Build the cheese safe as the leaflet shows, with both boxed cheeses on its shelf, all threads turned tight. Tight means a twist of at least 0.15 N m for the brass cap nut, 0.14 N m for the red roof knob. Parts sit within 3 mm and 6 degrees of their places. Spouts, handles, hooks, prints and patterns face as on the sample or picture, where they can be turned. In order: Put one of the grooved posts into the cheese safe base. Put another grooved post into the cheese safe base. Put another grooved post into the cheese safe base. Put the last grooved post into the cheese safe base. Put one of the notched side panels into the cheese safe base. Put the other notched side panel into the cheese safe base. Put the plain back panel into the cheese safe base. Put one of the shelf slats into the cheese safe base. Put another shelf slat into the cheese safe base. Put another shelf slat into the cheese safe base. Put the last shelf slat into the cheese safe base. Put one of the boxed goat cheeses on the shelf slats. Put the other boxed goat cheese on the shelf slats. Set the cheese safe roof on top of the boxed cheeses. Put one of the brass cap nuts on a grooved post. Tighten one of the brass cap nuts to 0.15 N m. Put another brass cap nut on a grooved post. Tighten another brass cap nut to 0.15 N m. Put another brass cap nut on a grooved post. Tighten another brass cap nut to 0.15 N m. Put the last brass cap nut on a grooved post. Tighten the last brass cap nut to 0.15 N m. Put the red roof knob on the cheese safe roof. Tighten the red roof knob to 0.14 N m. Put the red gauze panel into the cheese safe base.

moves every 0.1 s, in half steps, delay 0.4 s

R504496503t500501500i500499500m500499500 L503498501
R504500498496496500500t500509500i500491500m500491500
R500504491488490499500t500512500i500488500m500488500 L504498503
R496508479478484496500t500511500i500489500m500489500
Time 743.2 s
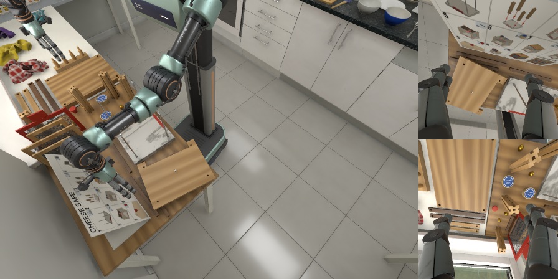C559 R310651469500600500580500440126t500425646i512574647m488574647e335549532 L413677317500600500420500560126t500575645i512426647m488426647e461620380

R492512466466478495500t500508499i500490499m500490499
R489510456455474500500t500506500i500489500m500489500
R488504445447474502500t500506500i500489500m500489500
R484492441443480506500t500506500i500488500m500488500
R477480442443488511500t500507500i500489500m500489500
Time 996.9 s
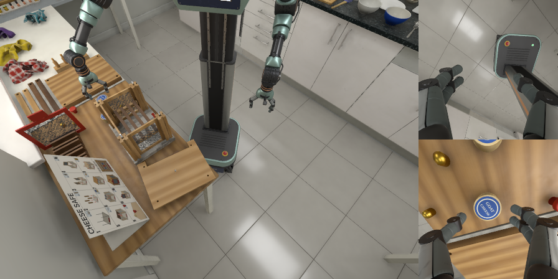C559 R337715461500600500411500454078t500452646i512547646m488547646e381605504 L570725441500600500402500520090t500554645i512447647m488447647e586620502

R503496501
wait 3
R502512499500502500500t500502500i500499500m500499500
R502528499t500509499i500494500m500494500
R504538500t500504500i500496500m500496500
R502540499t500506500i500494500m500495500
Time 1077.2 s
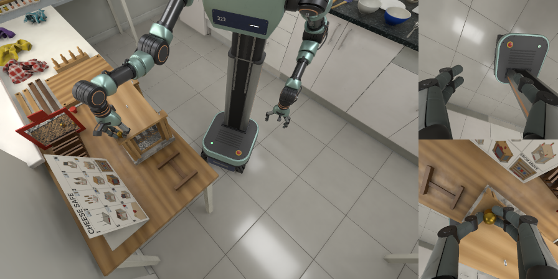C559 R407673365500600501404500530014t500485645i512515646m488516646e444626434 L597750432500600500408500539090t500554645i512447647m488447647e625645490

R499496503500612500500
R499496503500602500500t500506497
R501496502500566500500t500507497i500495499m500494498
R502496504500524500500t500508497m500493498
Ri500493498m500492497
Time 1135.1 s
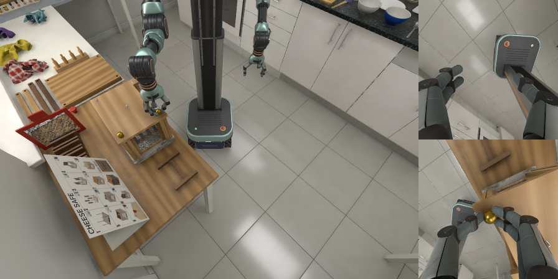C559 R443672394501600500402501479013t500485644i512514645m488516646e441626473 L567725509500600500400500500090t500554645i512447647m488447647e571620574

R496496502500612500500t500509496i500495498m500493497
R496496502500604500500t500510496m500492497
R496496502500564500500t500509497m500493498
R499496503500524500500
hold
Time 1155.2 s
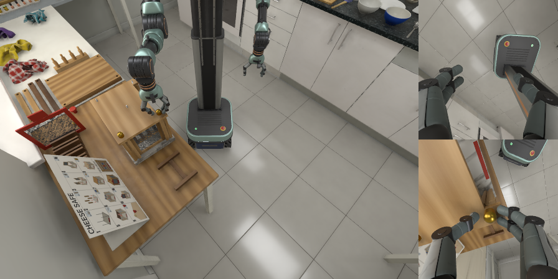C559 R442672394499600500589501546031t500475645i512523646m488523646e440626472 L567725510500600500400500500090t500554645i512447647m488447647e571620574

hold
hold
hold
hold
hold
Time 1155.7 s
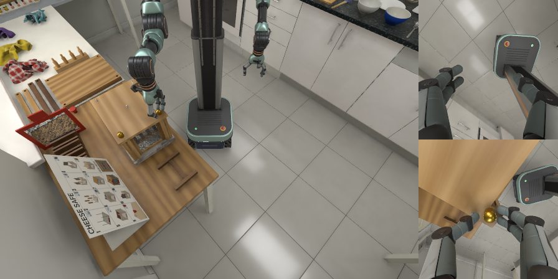C559 R442672393500600500521500598031t500475645i512523646m488523646e441626472 L567725510500600500400500500090t500554645i512447647m488447647e571620574

R499500503
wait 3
R499498503500502500500t500505500i500496500m500495500
R499498503500504500500
R499500503500504500500i500496500m500495500
Rt500505500i500496500m500495500
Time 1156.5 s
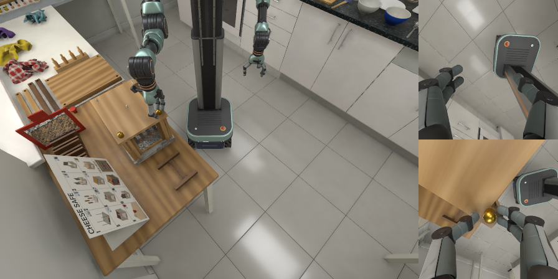C559 R442673393500600500520500598031t500475645i512523646m488523646e441626472 L567725510500600500400500500090t500554645i512447647m488447647e571620574

Rt500505500i500496500m500495500
R498498501500508500500i500496500
R496498502500546500500t500503499i500498500m500497499
R497498504500586500500t500509496i500494498m500492497
R497498504500606500500t500513494i500491496m500488495
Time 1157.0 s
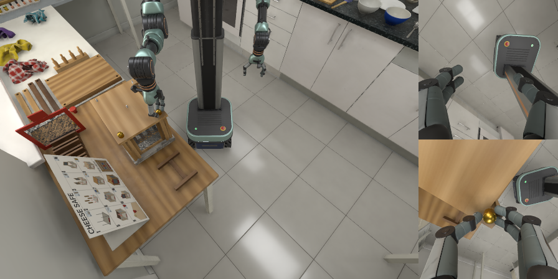C559 R442673393500600500522500598021t500481645i512519646m488518647e441626472 L567725510500600500400500500090t500554645i512447647m488447647e571620574

R497498504500612500500t500511495i500493497m500490496
R497496504498612501500t500509497i500494498m500490497
R497496504498610501500
R497496504500612500500t500510496i500493498m500489496
R497496504500610500500t500511496m500488496
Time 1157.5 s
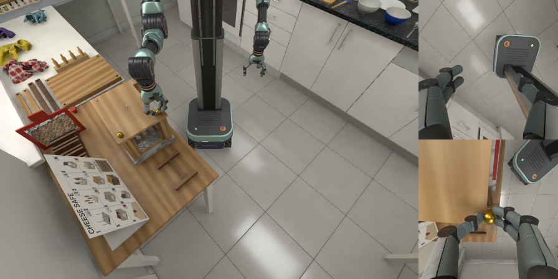C559 R442673394500600500576500565014t500485645i512515646m488516646e440626472 L567725510500600500400500500090t500554645i512447647m488447647e571620574

R499496503500608500500t500511495i500492497
R499496503500612500500
R499496503498610501500t500510496
R499496503498612501500
R499496503500608500500
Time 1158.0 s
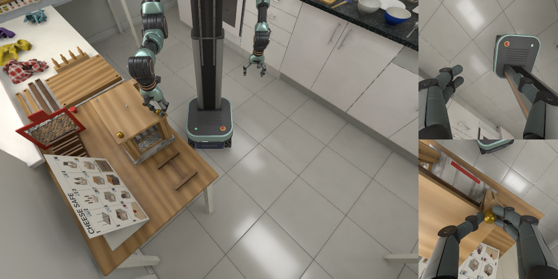C559 R442673394500600501594501466014t500485645i512515646m488516647e440626473 L567725510500600500400500500090t500554645i512447647m488447647e571620574

R499496503500610500500i500493498m500489496
R498496501500610500500t500509496
R498496501500610500500i500494498
R498496501500612500500m500490496
R499496503500610500500
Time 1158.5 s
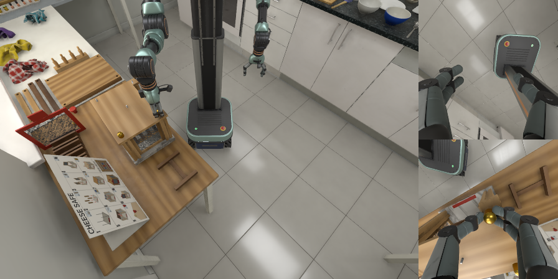C559 R443673395500600501519501402014t500485645i512515646m488516647e441627473 L567725509500600500400500500090t500554645i512447647m488447647e571620574

R497496504498610501500
R496496502500612500500
R498496501500612500500
R498496501501608502500
R498496501500612500500
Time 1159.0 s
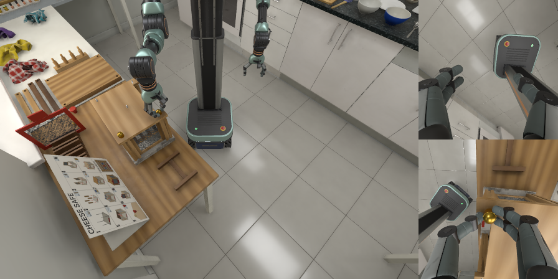C559 R443673394501600500425501434014t500484645i512515646m488516647e441626473 L567725509500600500400500500090t500554645i512447647m488447647e571620574

R496496502500612500500m500491497
R496496502500610500500t500509497i500496499m500492498
R496496502500612500500t500508497
R496496502500610500500t500509497m500491497
R496496502500604500500t500507497i500497499m500493497
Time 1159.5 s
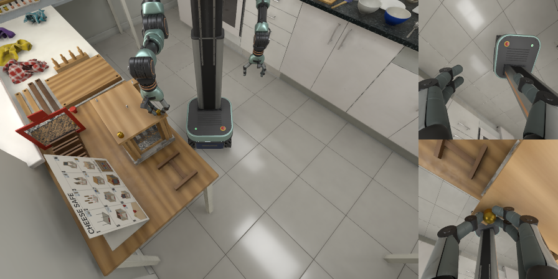C559 R443673394500600500405500531014t500484645i512515646m488516646e441626472 L567725509500600500400500500090t500554645i512447647m488447647e571620574

R499496503500566500500i500498499
R499496503500524500500t500506498
Rm500494498
Rt500507498i500497499m500493498
hold
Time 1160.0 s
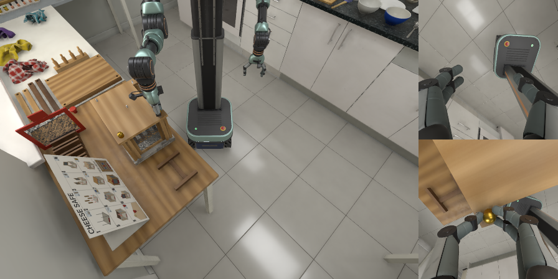C559 R442673393500600500473500596015t500484645i512515646m488516647e440626472 L567725510500600500400500500090t500554645i512447647m488447647e571620574

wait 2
R499494503
Rt500505498i500498500m500494498
hold
Ri500499500
Rt500505498i500499499m500495498
R499496503500496500500t500502499m500497499
R499496503500490500500t500501500i500499500m500500501
R501494502500464500500t500499500i500501500m500502500
R502496504498424501500t500497500i500503500m500503500
R502498504500400500500t500496500i500504500m500504499
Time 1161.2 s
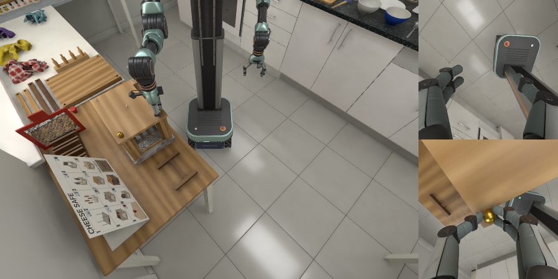C559 R442673393500600500476500597015t500483646i512515646m488516647e440626472 L567725509500600500400500500090t500554645i512447647m488447647e571620574

R500500504500394500500t500493499i500507500m500506499
R500498504500390500500
R500500504500390500500t500497500m500503500
R500498504500392500500
R500498504500392500500
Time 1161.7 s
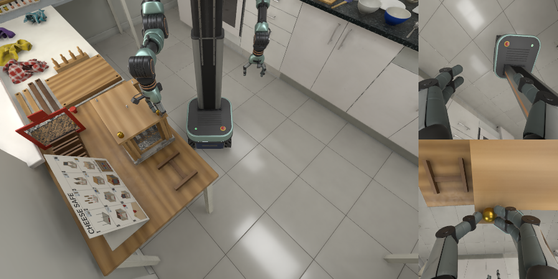C559 R443672394500600500426500567023t500480646i512519647m488520647e441626472 L567725510500600500400500500090t500554645i512447647m488447647e571620574

R500498504500388500500
R498498505500390500500
R497498504500390500500
R497498504500392500500
R497498504502392499500
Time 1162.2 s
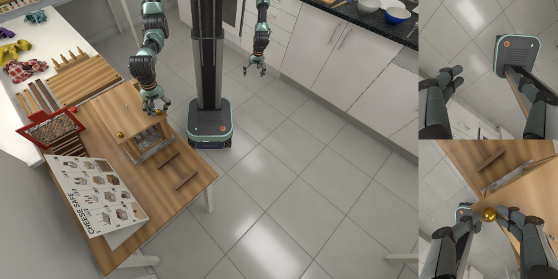C559 R443672394500600500405500470031t500475646i512523647m488524647e441626473 L567725510500600500400500500090t500554645i512447647m488447647e571620574

R495498503502390499500
R496498502500392500500
R496498502500390500500
R498498501500390500500
R498498501500392500500
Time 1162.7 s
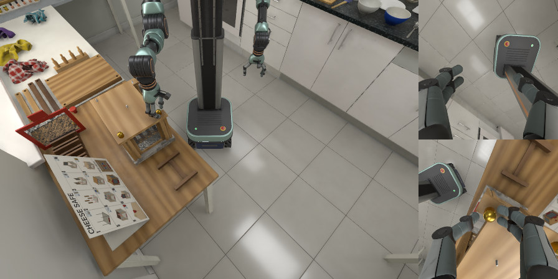C559 R443672395500600501477501403031t500475646i512524647m488524647e441627473 L567725510500600500400500500090t500554645i512447647m488447647e571620574

R498498501499390498500
R498498501499392498500
R498498501500390500500
R497498499500392500500
R499498498500390500500
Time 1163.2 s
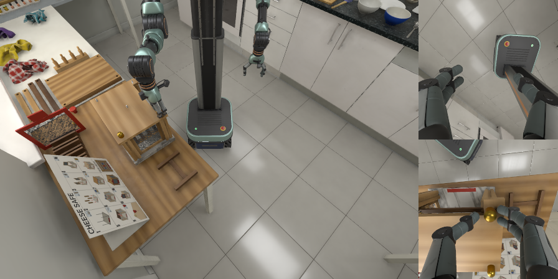C559 R442672394500600500572501431031t500475646i512524647m488524647e440626473 L567725510500600500400500500090t500554645i512447647m488447647e571620574

R500498500498392501500
R500498500498390501500
R501498502500392500500
R503498501500388500500
R503498501500390500500
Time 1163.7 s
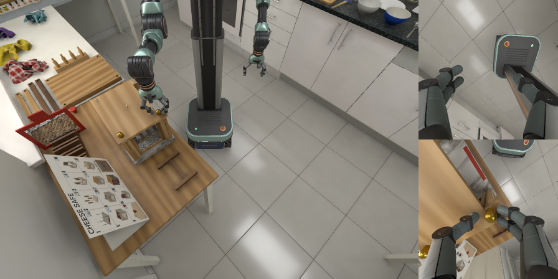C559 R442672394500600500596500527031t500475646i512524647m488524647e440626472 L567725510500600500400500500090t500554645i512447647m488447647e571620574

R500498500500416500500
R501498502500460500500
R499498503
hold
hold
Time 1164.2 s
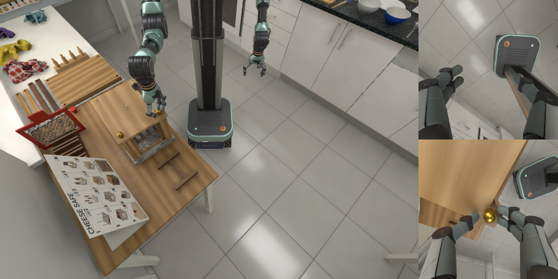C559 R442672393500600500529500596031t500476646i512524647m488524647e440626472 L567725510500600500400500500090t500554645i512447647m488447647e571620574

hold
hold
R499500503
hold
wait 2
R500498500500504500500t500505500i500495500m500495500
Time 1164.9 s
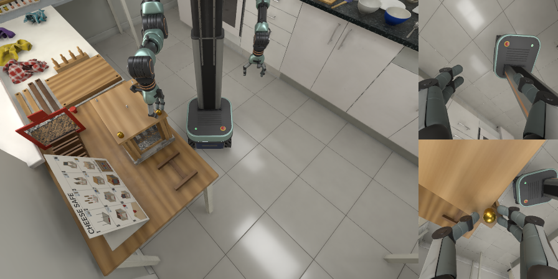C559 R442672393500600500519500598031t500476646i512524647m488524647e440626472 L567725510500600500400500500090t500554645i512447647m488447647e571620574

R500500500500506500500
Rt500506500i500495500m500495500
Rt500505500i500495500m500495500
Rt500501500i500499500m500499500
R499498503500508500500t500506497i500495498m500495498
R498498501500546500500t500512495i500491497m500490496
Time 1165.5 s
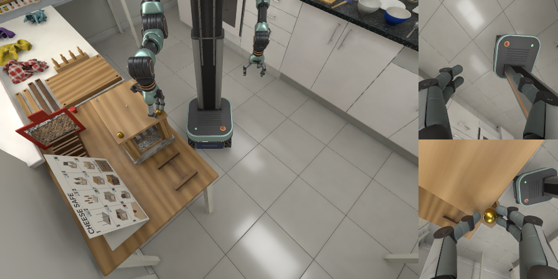C559 R442673393500600500522500598025t500479646i512520647m488521647e440626472 L567725510500600500400500500090t500554645i512447647m488447647e571620574

R496498502500586500500t500508497i500494498m500493498
R497496504498606501500t500510496i500493497m500491497
R497496504498610501500t500511496i500491497m500489497
R497496504500610500500t500512495i500490497m500488496
R497496504500610500500
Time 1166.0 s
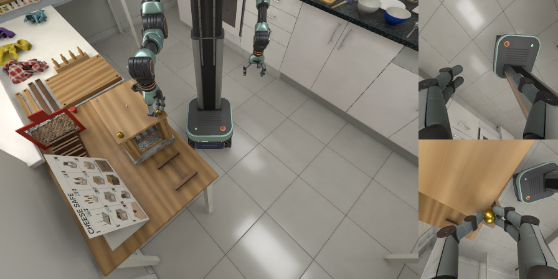C559 R442673393500600500536500593015t500485644i512516646m488517646e440626472 L567725510500600500400500500090t500554645i512447647m488447647e571620574

R499498503500610500500
R499496503500612500500
R499496503498612501500t500513494i500490496
R499498503498610501500m500488495
R499496503500610500500t500513495m500488496
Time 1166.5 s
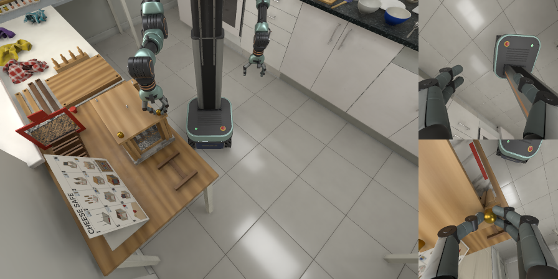C559 R442673394500600500598500519014t500485644i512515646m488516646e440626472 L567725510500600500400500500090t500554645i512447647m488447647e571620574

R498496501500610500500
R498496501500612500500
R499496503498610501500
R499498503498612501500t500512495i500492497m500490496
R501498502500612500500m500492497
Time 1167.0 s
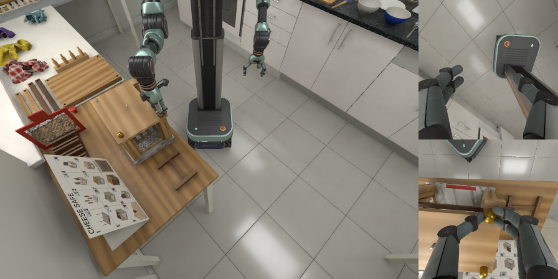C559 R442673395500600501566501424013t500485644i512515646m488516646e440626473 L567725510500600500400500500090t500554645i512447647m488447647e571620574

R500498500500612500500t500511495
R496498502500466500500
Ri500496498m500490496
hold
hold
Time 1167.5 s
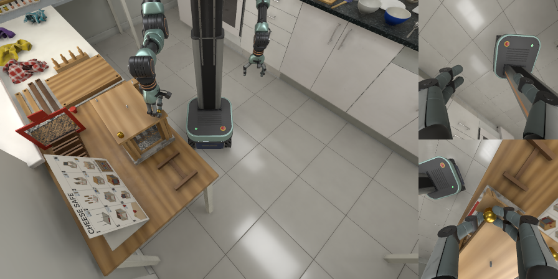C559 R443673395500600500468500405013t500485645i512515646m488515646e441626473 L567725510500600500400500500090t500554645i512447647m488447647e571620574

hold
R498498501500500500500t500512495i500493498m500490497
hold
hold
hold
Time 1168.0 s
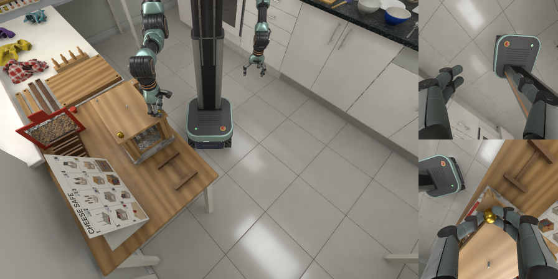C559 R443673395500600500481500402013t500485645i512514645m488516646e441626473 L567725510500600500400500500090t500554645i512447647m488447647e571620574

R498498501500500500500
hold
hold
hold
R497498504498488501500t500510496i500495498m500492497
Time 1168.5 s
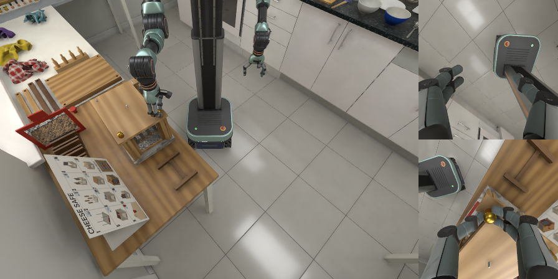C559 R443673394500600501480501402013t500485645i512514646m488516646e441626473 L567725510500600500400500500090t500554645i512447647m488447647e571620574

R495498503498480501500t500504499i500498499m500497499
R495498503498482501500t500499500i500501500m500501500
R496498502500486500500t500498500i500501500m500502500
R497498504500486500500t500497500i500502500m500504500
R497498504500486500500t500497500i500504500m500505500
R499498503500488500500t500495500i500506500m500505500
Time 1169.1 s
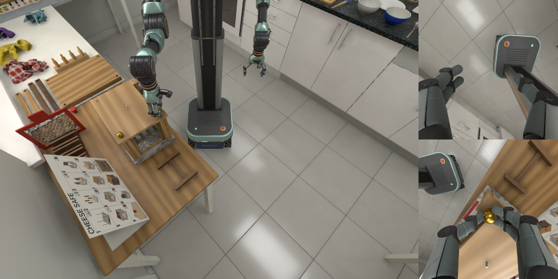C559 R443673395500600500487500401014t500484645i512515646m488516646e441627473 L567725510500600500400500500090t500554645i512447647m488447647e571620574

R499498503500490500500t500495500i500507500m500504500
R499498503500492500500i500504500
hold
hold
hold
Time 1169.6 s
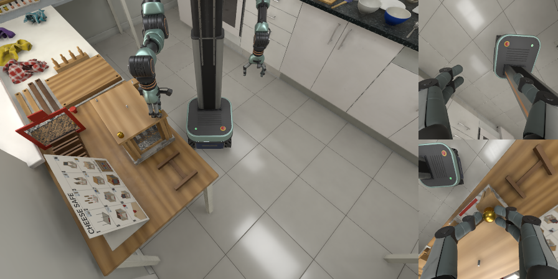C559 R442673394499600500499500400024t500479645i512519646m488521646e441627473 L567725509500600500400500500090t500554645i512447647m488447647e571620574

R501498502500504500500t500508500i500493500m500492500
R502498504500506500500t500511500i500489500m500489500
Rt500507500i500492500m500493500
Rt500506498i500496499m500496499
Rt500512494i500491496m500490496
R499500503t500520490i500485494m500484493
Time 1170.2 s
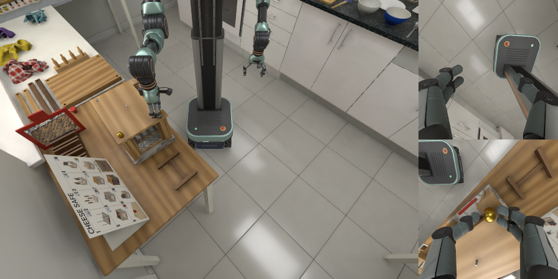C559 R442673394499600500502500400028t500477645i512522646m488522646e441627473 L567725510500600500400500500090t500554645i512447647m488447647e571620574

Ri500485494m500484493
R501498502499506498500t500521490i500483493m500483493
R501498502500526500500m500483493
R501496502500546500500i500483493
R501496502500558500500t500522489i500482493m500482493
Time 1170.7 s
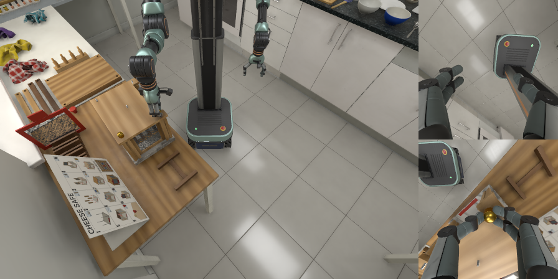C559 R442673395499600500500500400013t500485644i512516646m488515646e441627473 L567725510500600500400500500090t500554645i512447647m488447647e571620574

R501498502500558500500
R500498500500544500500
R498498501500528500500i500483493
R497498504500522500500
R497498504500520500500i500486494m500480491
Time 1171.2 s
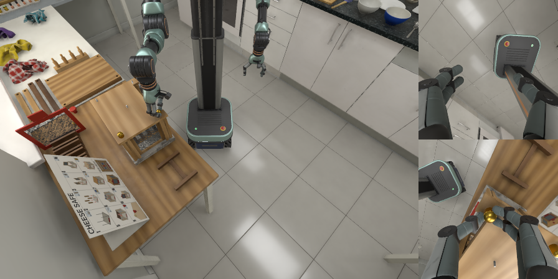C559 R443673395500600500466500406012t500486644i512515646m488515646e441627473 L567725510500600500400500500090t500554645i512447647m488447647e571620574

R497498504500520500500
R497498504500520500500
R496498504500520500500
R499498503500496500500
hold
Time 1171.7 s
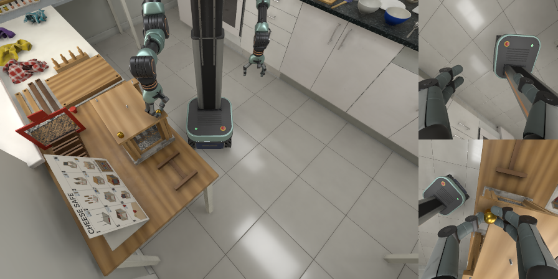C559 R443673394500600500443500418012t500486644i512512645m488516647e441627473 L567725509500600500400500500090t500554645i512447647m488447647e571620574

hold
hold
hold
R497498504499494498500t500517492i500490496m500483493
R497496504499484498500t500506498i500497499m500494498
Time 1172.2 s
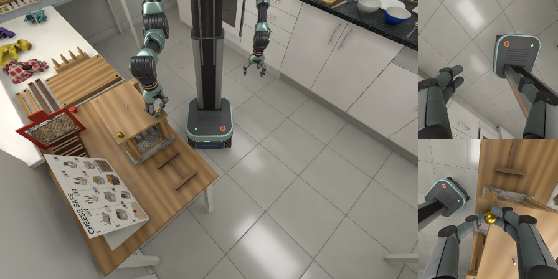C559 R444673394500600500441500420011t500486644i512512645m488516646e441626473 L567725510500600500400500500090t500554645i512447647m488447647e571620574

R497496504500464500500t500499500i500501500m500501500
R497498504500450500500t500498500i500502500m500502500
R497498504500464500500t500497500i500502500m500503500
Rt500497500i500503500m500504500
Rt500493500i500508500m500507500
Ri500509500m500505500
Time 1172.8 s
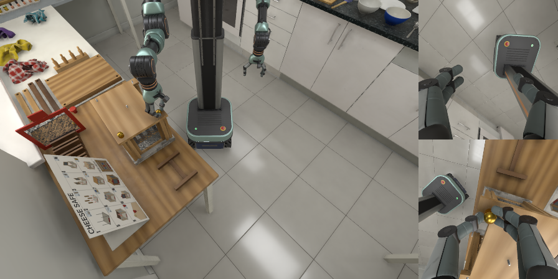C559 R443673394500600500452500412014t500485645i512514646m488517647e441627473 L567725510500600500400500500090t500554645i512447647m488447647e571620574

Ri500506500m500502500
R500492500
R500474500t500499501
R489458501500492500500
R460448500500476500500
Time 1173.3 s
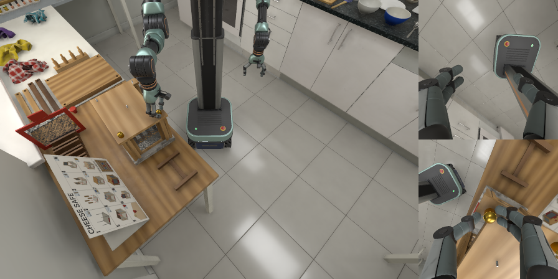C559 R443673395500600500467500406029t500477645i512522646m488524647e441627473 L567725510500600500400500500090t500554645i512447647m488447647e571620574

R429454498502460499500
R408470495502452499500
R394482493500448500500
R389490493500446500500
R391494497500446500500
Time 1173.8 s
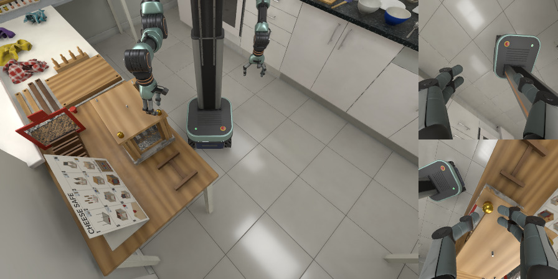C559 R439665394500600500475500403032t500475646i512524646m488524647e438626472 L567725510500600500400500500090t500554645i512447647m488447647e571620574

R394496502500448500500
R395494510500448500500
R398492525500446500500
R403492542500446500500
R417490562500448500500
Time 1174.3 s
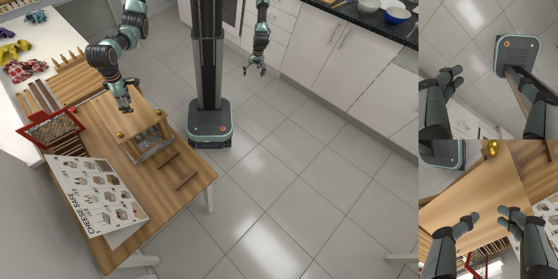C559 R412660392500600501523501403032t500475646i512524646m488524647e418621469 L567725509500600500400500500090t500554645i512447647m488447647e571620574

R426486580498448501500
R441486592500448500500
R457486600500446500500
R466488602500446500500
R472494599500450500500
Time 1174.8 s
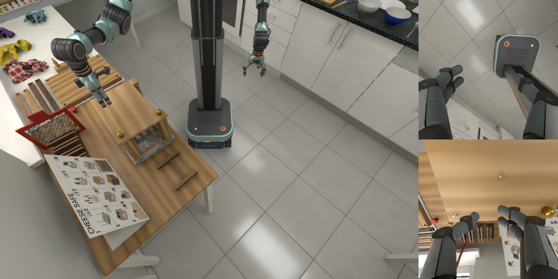C559 R385659401500600501567500426032t500475646i512524646m488524647e398618477 L567725509500600500400500500090t500554645i512447647m488447647e571620574

R476506590502456499500
R477518583502458499500
R481542573501454497500
R484566566501450497500
R489586548500448500500
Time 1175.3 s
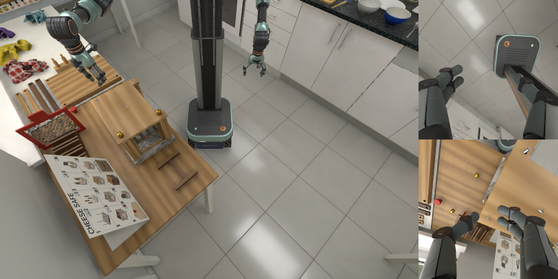C559 R373656427499600500594501467032t500475646i512524646m488524647e373611506 L567725510500600500400500500090t500554645i512447647m488447647e571620574

R493596526500448500500
R496602511500450500500
R500604504500448500500
R503604501501446502500
R503608501499446503500
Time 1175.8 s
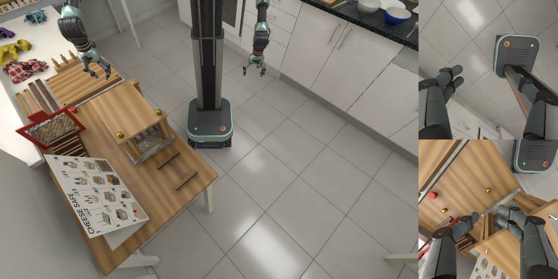C559 R368671446500600500599500512032t500475646i512524646m488524647e361592522 L567725510500600500400500500090t500554645i512447647m488447647e571620574

R503600501498450501500
R503596501500452500500
R503574501499462503500
R503548501499474503500
R500524500498486501500
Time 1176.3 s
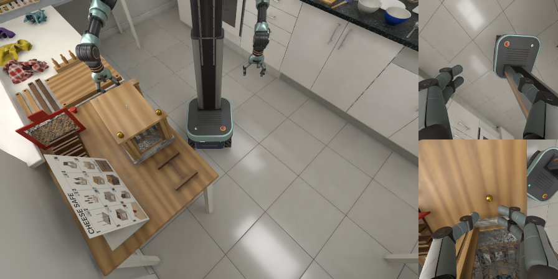C559 R367700448500600500582500558032t500475646i512524646m488524647e378619523 L567725510500600500400500500090t500554645i512447647m488447647e571620574

R500506500
R501500502500498500500
R501498502
hold
hold
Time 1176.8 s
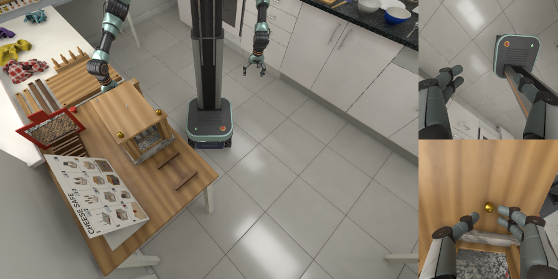C559 R367718448500600500561500580032t500475646i512524646m488524647e388627518 L567725510500600500400500500090t500554645i512447647m488447647e571620574

hold
hold
R502498499
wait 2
R501512502500502500500t500503500i500498501m500497500
R502528504t500504499i500499500m500498499
R503536501t500510497i500494499m500493498
R500536500t500503499i500498499m500498499
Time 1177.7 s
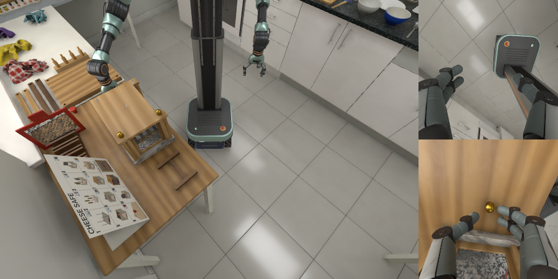C559 R368718447500600500560500580032t500475646i512524646m488524647e388627517 L567725510500600500400500500090t500554645i512447647m488447647e571620574

R501528502t500506498i500494499m500495499
R501516502t500496501i500500501m500501501
R503508501
Rt500495502m500502501
hold
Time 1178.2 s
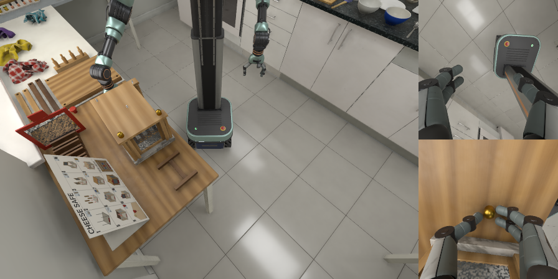C559 R368726448500600500561500580021t500482644i512521646m488519645e392630513 L567725510500600500400500500090t500554645i512447647m488447647e571620574

hold
Rt500505500i500495500m500496500
R500500500
Rt500506500i500495500m500495500
Rt500503499i500498499m500499500
Rt500509496i500494497m500494498
